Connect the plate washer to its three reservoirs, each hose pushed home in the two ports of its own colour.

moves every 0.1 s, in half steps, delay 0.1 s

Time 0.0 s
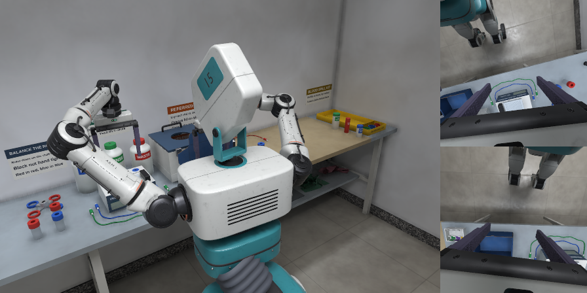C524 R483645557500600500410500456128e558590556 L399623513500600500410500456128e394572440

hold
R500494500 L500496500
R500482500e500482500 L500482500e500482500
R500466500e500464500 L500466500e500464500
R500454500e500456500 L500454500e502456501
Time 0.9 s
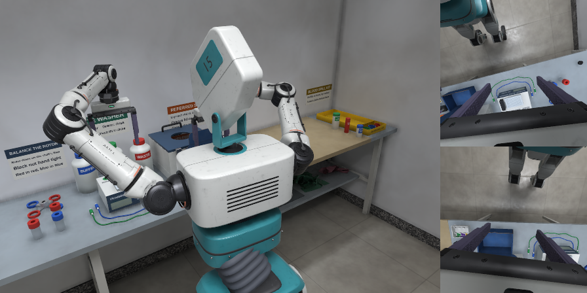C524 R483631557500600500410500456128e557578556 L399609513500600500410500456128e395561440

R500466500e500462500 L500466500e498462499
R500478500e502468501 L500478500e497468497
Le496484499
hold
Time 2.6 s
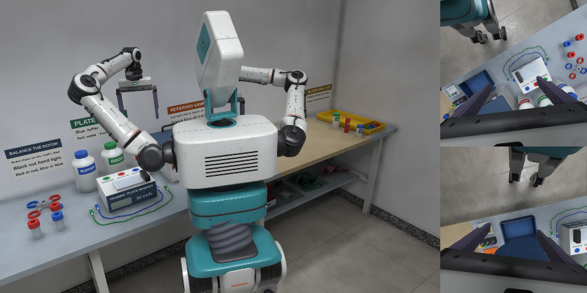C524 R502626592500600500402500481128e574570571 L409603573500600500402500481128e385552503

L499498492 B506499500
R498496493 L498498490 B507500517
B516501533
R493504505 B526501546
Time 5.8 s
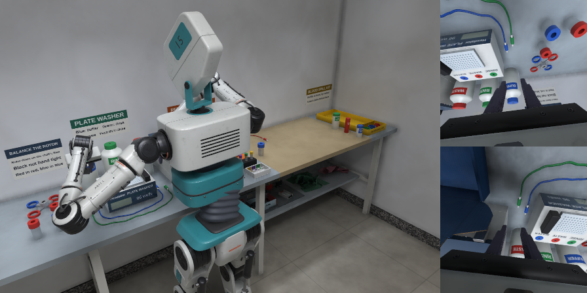C524 R420672601473585545415501447039e482577620 L340660553463573558416501445040e379643448

R497580497502500501500 L495626496
R498566499 L500606497
R500546500 L501574498
R500526500 L500544500
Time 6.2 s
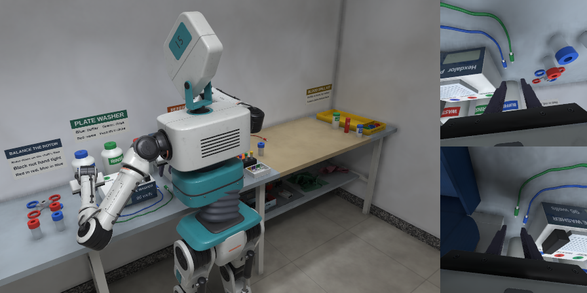C524 R419689601472584547415500447039e475589618 L339686552461570560416500445040e394654444

R501514498 L500524500
R500506500 L498512499
R500504500 L500506500
L500502500
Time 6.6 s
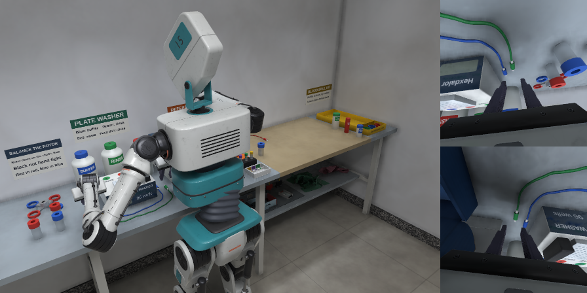C524 R419693600472584546415500447039e473591618 L339693552461570559416500445040e397656444

L500500500
hold
hold
R497522500500500500489 L498522499500500500489
R496546499 L496546499499502502500
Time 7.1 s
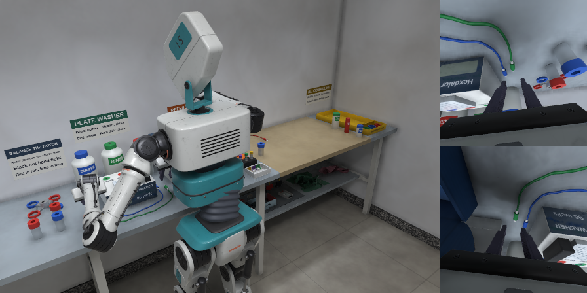C524 R419694600471584546415500447039e473592618 L339693552461571559416501445040e397656444

R496556499e493560505 L496558499
R497554500e498562506 L497554500
R502544501e497542500 L500542500
R501528498 L500528497
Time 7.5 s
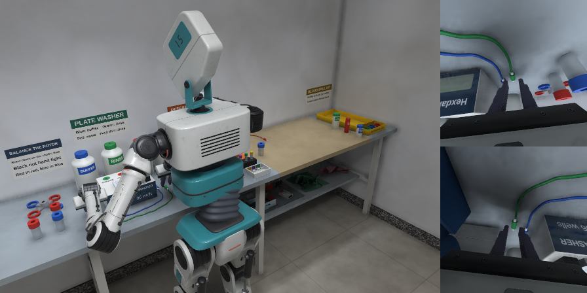C524 R418705600472584547415500448028e472602618 L338704552462571559416500446029e400658445

R498512499 L500514500
R500506500
L500502500
hold
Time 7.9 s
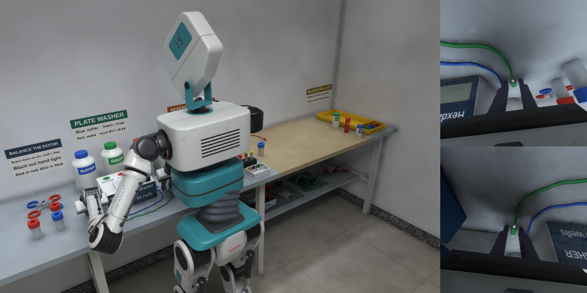C524 R418709600471584546415500447028e471606618 L338708552461571559416500446029e401660446

R500500500500502500471 L500500500501500498471
hold
hold
hold
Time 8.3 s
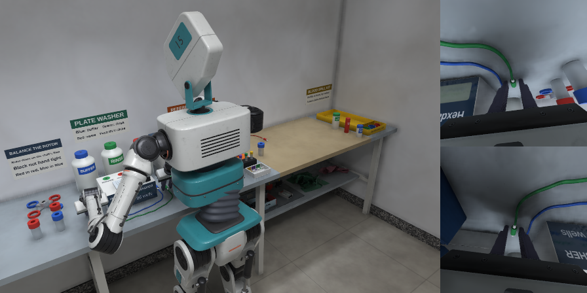C524 R418709600472584547414500448027e471606618 L338708551462570560416500446023e401659446

hold
hold
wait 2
R500466500 L500470500
R500430500 L500436500
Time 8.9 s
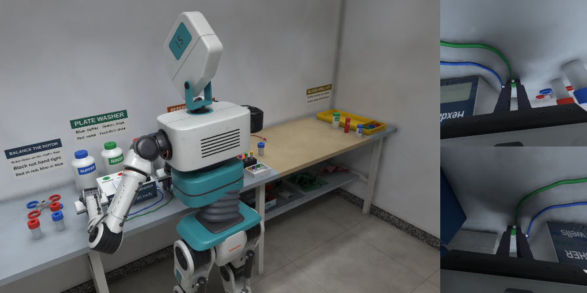C524 R418708600472584547414500448014e471606618 L338708551462571560416501446014e401659446

R497402500 L501410498
R496386502 L500396500
R492380503499502502500 L500390503500498497500
R486380507498506506500 L501390508502496494500
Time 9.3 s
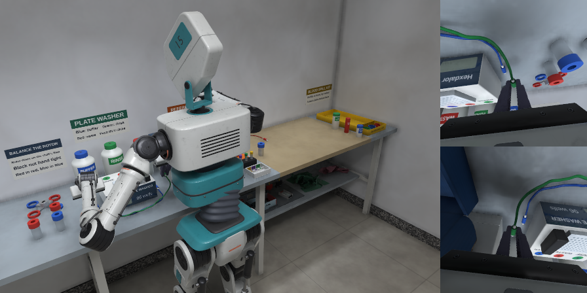C524 R418685600471584546415500448014e475592620 L338687551462571560416501446014e395654444

R474384512493516515500 L503396515509488484500
R462390517486526525500 L504404520515480471500
R451406521481536534500 L508420525518472460500
R442422524477542539500 L508438528521466454500e450480534
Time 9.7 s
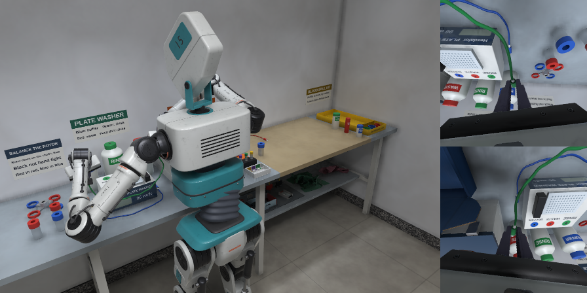C524 R411660603466583544409483462014e484579622 L339664555467572561425519437014e384650448

R438440526475542542500 L508456531520464452500
R438452526474542543500 L508468531520462449500
R438462526469542542500 L508474531517462449500
R437466525468540541500 L508480531517464449500
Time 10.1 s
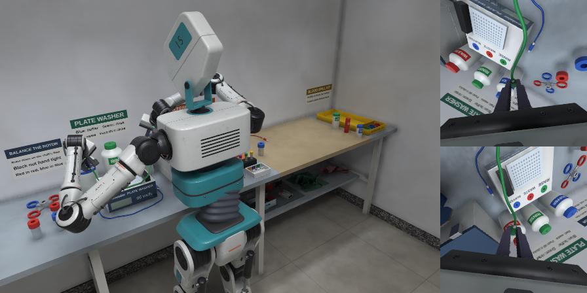C524 R398647609455580541413451499014e487579625 L341655561476573564458552425014e374646456

R438472526466540539500 L510486532515464449500
R437474528466540539500 L510490532513462448500
R437476528465538538500 L508490531512462449500
R437478525463538537500 L510492532510462448500
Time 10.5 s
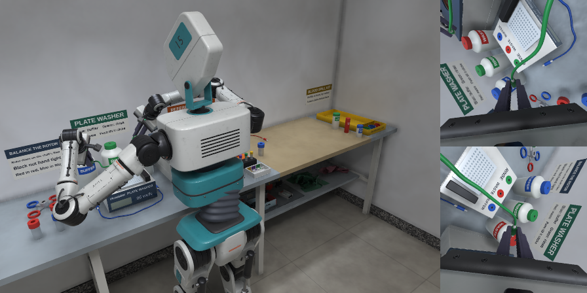C524 R384641615444575536436434539014e487585627 L343652568487574566504567426014e368644463

R435480526460538537500 L510494532509462447500
R435482526459536536500 L510496532506462447500
R437484525457534534500 L510500532505464449500
R438484526456534533500 L510502532503464447500
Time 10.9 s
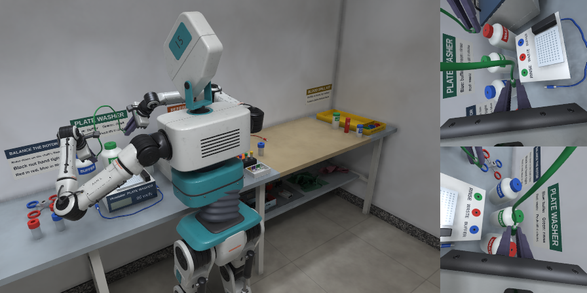C524 R369637620434569530470439574014e484593627 L345651575498574568551559437014e365645470

R437486525454532535500 L508502531500462448500
R437488528453532533500 L509504529499462446500
R438490526453530531500 L509508529497462448500
R438492526453528531500 L508516531496464449500
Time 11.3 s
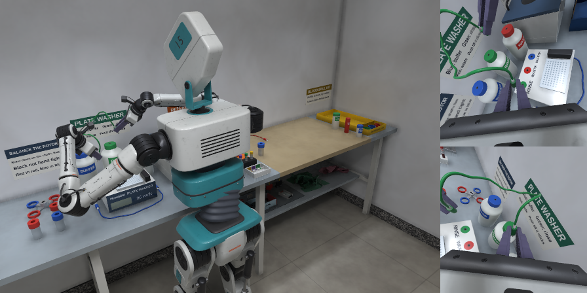C524 R355634626425562524504468595014e480601625 L347652582508573568585531457014e364647479

R439500524457524526500 L508536531497470455500
R444510523465518520500 L508552528496476465500
R464514514482510511500 L504552517498486480500
R488514505496504505500 L502540504500494494500
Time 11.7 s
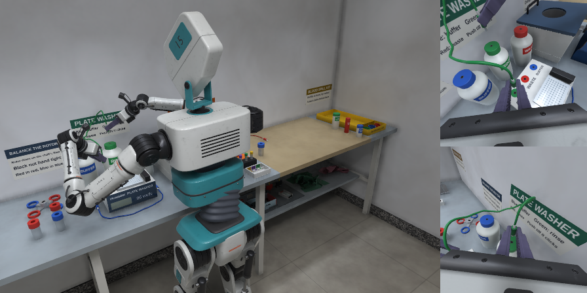C524 R343635632419556519523500597014e473608619 L349661588516571568597501476014e366652485

R498508499 L500524500
R500506497 L500512500
R500504500 L500508500
R500502500
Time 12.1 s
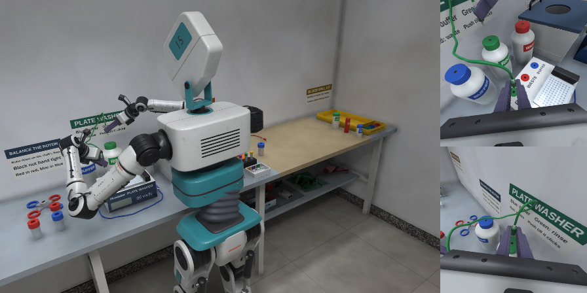C524 R342637632418555520523500597014e472610618 L349665589516571569597500477014e368655484

hold
hold
hold
R500516503 L493514502504500498500
R500530506 L489530504507500498500
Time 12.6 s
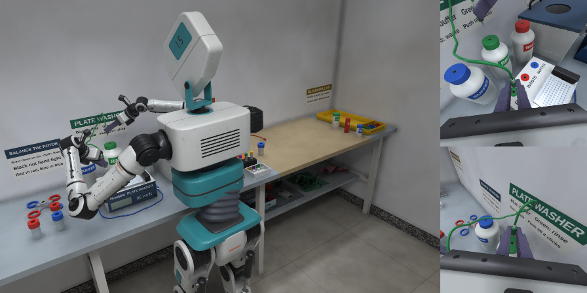C524 R342637632418555519523500597014e472610618 L349666589516571569597500477014e368655484

R500538506 L489538504507500498500
R502538504 L493540502506500500500
R502536501 L497536500
R500530500 L499532502
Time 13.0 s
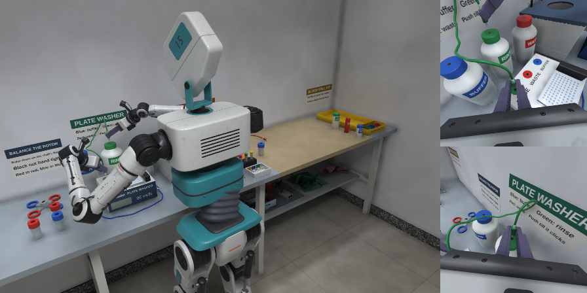C524 R342646633418555519523500597014e472614618 L347674589517567572597500477014e372658482

R500524500 L500524500
R500516500 L500516500
R500512500 L500512500
R500514500 L500516500
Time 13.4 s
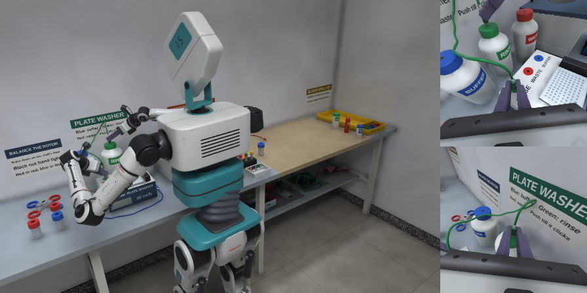C524 R342650633418554520523500597014e472617618 L347679589517567573597500477014e374660482

R500524500 L500526500
R500532500 L500538500
R500538500 L502548501
R500544500 L502558501
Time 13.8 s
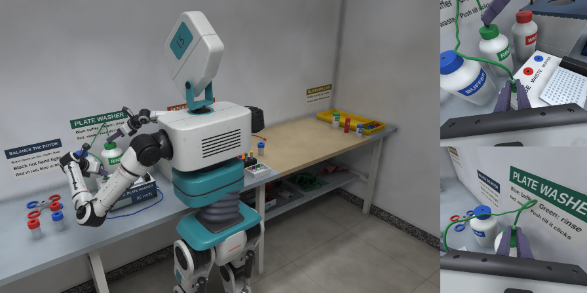C524 R342651633417552520523499597014e473619618 L347679589517564575597502477014e375661481

R500554500 L502568501
R500562500 L500578503
R500564500 L500580503
hold
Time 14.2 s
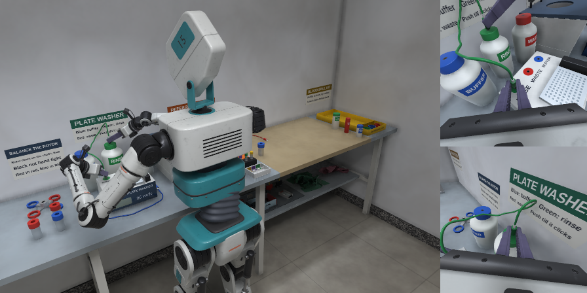C524 R342652633415548521523499597014e473621618 L347679589516561577597503477014e376662480

hold
hold
hold
R500554500 L500554503
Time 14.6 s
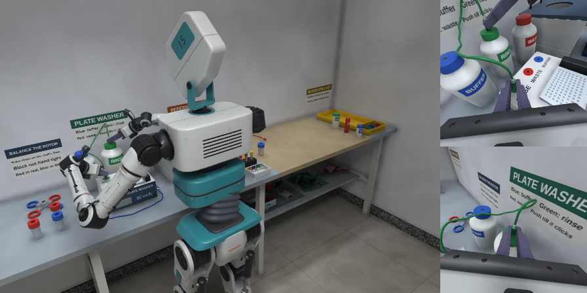C524 R342653633415549521523499597014e473621618 L347679589516561578597503477014e377662480

R500552500 L500530503
R502548501 L500504503
R502544501 L502476501
R502540501 L500444503
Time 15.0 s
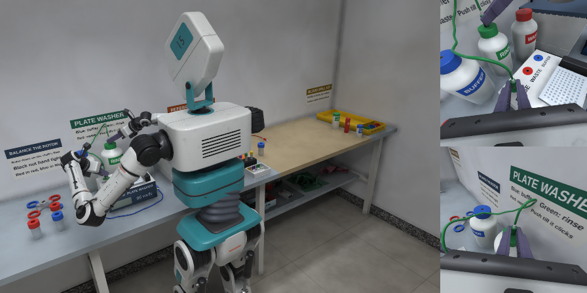C524 R342653633416550520523499597014e474621618 L348678589517567573597500477014e374661481

R503534500 L500440500
R503526500 L503458500
R504516498 L506478500
R504512498 L506490500
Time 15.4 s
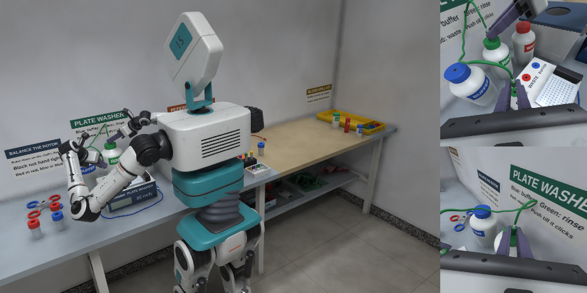C524 R342653633417552520523500597014e473620618 L348667589517567572597500477014e370657483

R504508498
R504506498
hold
L500502500
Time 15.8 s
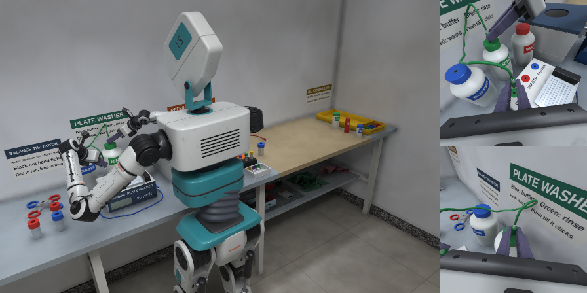C524 R342653633418553520523500597014e473619618 L349666589517567572597500477014e370657483

R504504498
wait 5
L503502500
hold
hold
hold
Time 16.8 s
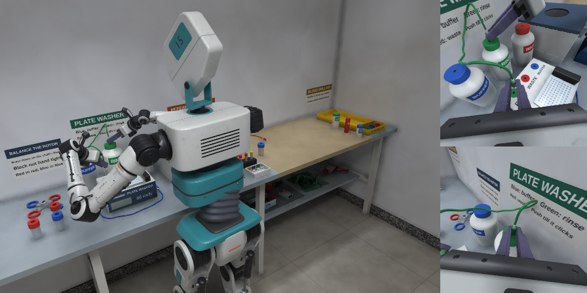C524 R342653633418554520523500597014e473619618 L349666589517567572597500477014e370657483

L494516500
L490530502497500500500
L492538503496500502500
L495538503496500502500
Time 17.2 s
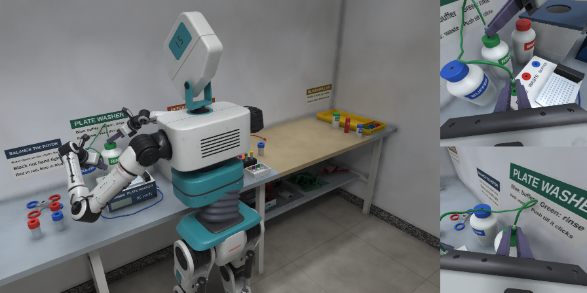C524 R342653633418554520523500597014e473619618 L348671589517568571597500477014e371657483

L497534500
L500528500
L501522498
L501516498
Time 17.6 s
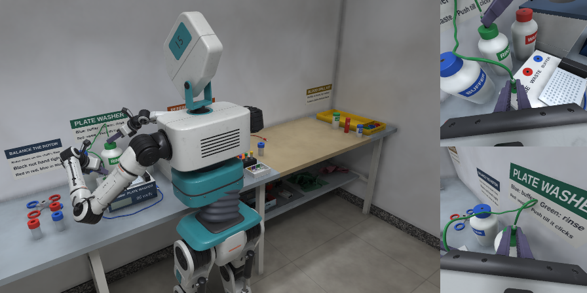C524 R342653633418554520523500597014e473619618 L347678590517569570597500477014e372659483

L500514500
L500514500
L500522500
L500530500
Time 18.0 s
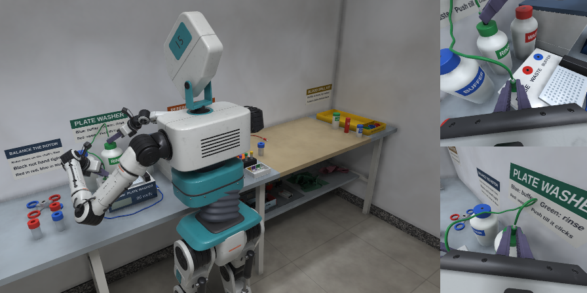C524 R342653633418554520523500597014e473619618 L347680589517568571597500477014e373660482

L500534500
L500542500
L500552500
L502558501
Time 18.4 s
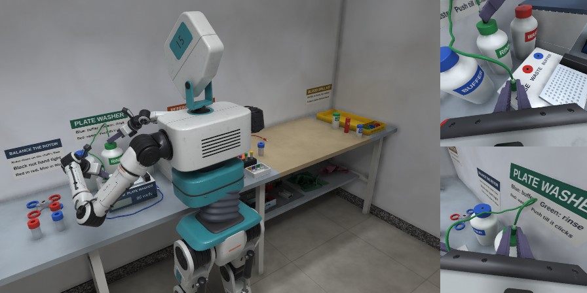C524 R343653633418554520523500597014e473619618 L347682589517567573597501477014e375661481

L500552500
hold
hold
R496520502 L501556498
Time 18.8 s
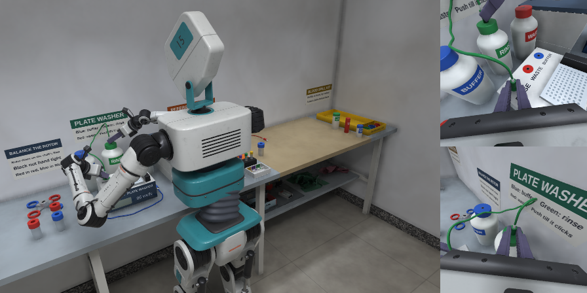C524 R343653632418554520523500597014e473619618 L347682589517565574597501477014e375662481

R495532503 L501560498
R497546503 L500564500
R499558502 L500568500
R502570501
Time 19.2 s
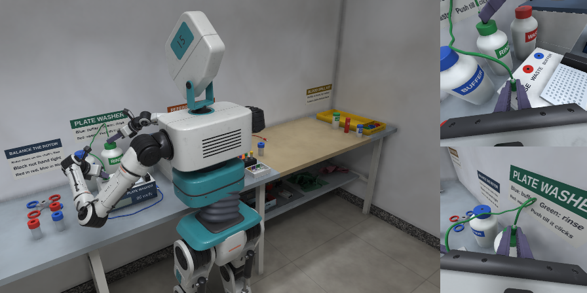C524 R342653633416550521523499597014e473620618 L347682590516565575597502477014e376662481

R502578501 L501570498
R502580501
hold
R502580501
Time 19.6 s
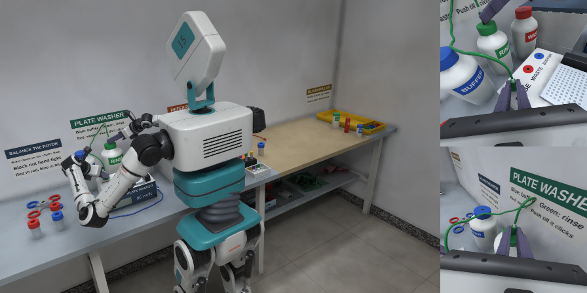C524 R342653633414547521523500597014e474622618 L347682590516564575597502477014e376662481

hold
R499572502 L501566498
R499558502 L501554498
R499542502 L501540498
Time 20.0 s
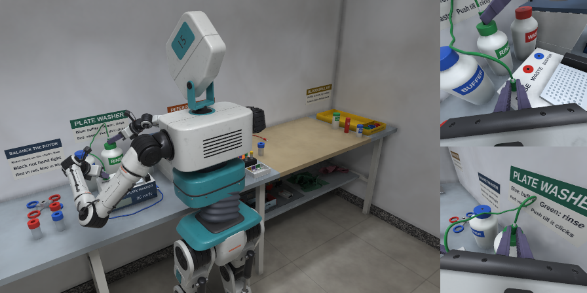C524 R342654633415548521523500597014e474623618 L347682590516564575597502477014e376662481

R500526500 L501524498
R500512500498500487510e491478498 L501512498
R500508500498500490508 L501508498
hold
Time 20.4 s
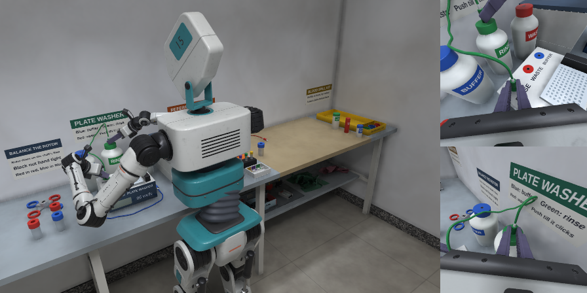C524 R342654633418553520523499597015e473620618 L347682590516567572597501477014e375662481

hold
R500506503
R500500503
R500496500
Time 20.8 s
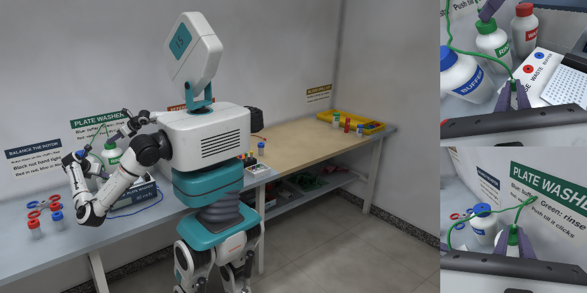C524 R342654633418554520523500597022e473618618 L347682590516567572597501477014e375661482

hold
R500498500
hold
R500502500500500500478
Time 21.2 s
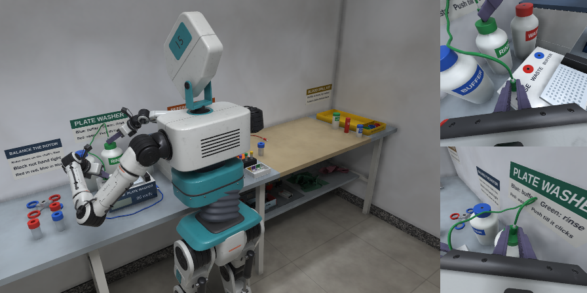C524 R342653633419555520523500597022e472618618 L347682590517568572597501477014e375661482

hold
hold
R499502502
hold
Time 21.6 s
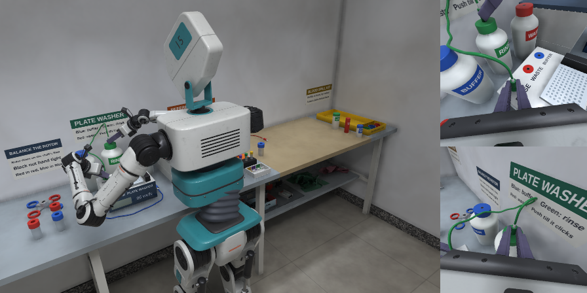C524 R342653633419555520523500597014e472618618 L347682590517568572597501477014e375661482

hold
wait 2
R499514502 L500516497
R499526502 L500524497
R499538502 L500532497
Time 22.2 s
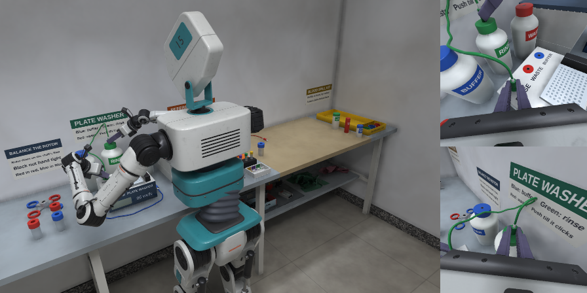C524 R342653633418554520523500597014e472618618 L347682590517567572597501477014e375661482

R499550502 L501540498
R499562502 L501546498
R499570502 L501552498
R499572502 L501554498
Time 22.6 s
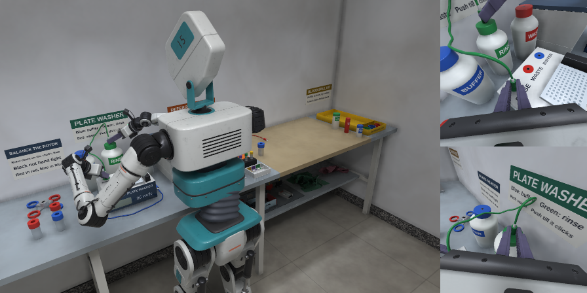C524 R342653633415549520523499597014e473620618 L347682590516566574597502477014e376662481

hold
hold
R499572502 L501544498
R499574502 L501534498
L501524498
